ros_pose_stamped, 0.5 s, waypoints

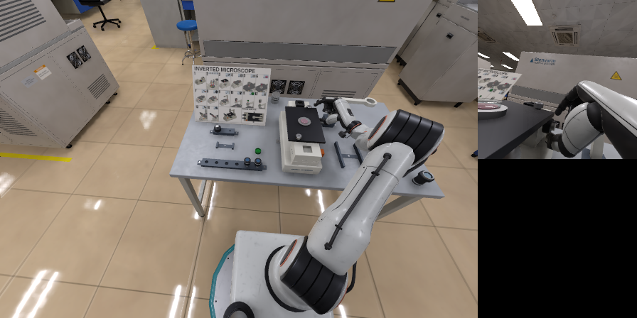R 803 -183 841, 59 57 -58, 71 -1 71, 29, tips 21 31 176, 22 101 178, 9 62 104, -14 57 92, -31 56 81. Base. Camera 16 161 1435, 59 5 -80, 9 -100 0
pose: {position: {x: 0.8033, y: -0.1834, z: 0.8414}, orientation: {x: 0.545, y: 0.701, z: 0.455, w: 0.064}}
gripper: {position: 0.0288}
thumb: {thumb_x: 0.0209, thumb_y: 0.0314, thumb_z: 0.1761}
index: {index_x: 0.0218, index_y: 0.1014, index_z: 0.1781}
middle: {middle_x: 0.0089, middle_y: 0.0616, middle_z: 0.1041}
ring: {ring_x: -0.0138, ring_y: 0.0574, ring_z: 0.0922}
little: {little_x: -0.0309, little_y: 0.0560, little_z: 0.0814}
base: {forward: 0.0000, left: 0.0000, turn_left: 0.000}

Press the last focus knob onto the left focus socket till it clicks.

pose: {position: {x: 0.7448, y: -0.2170, z: 0.9208}, orientation: {x: 0.544, y: 0.712, z: 0.442, w: 0.041}}
gripper: {position: 0.0347}
thumb: {thumb_x: 0.0209, thumb_y: 0.0274, thumb_z: 0.1771}
index: {index_x: 0.0207, index_y: 0.1054, index_z: 0.1781}
middle: {middle_x: 0.0089, middle_y: 0.0620, middle_z: 0.1052}
ring: {ring_x: -0.0138, ring_y: 0.0572, ring_z: 0.0941}
little: {little_x: -0.0304, little_y: 0.0559, little_z: 0.0846}
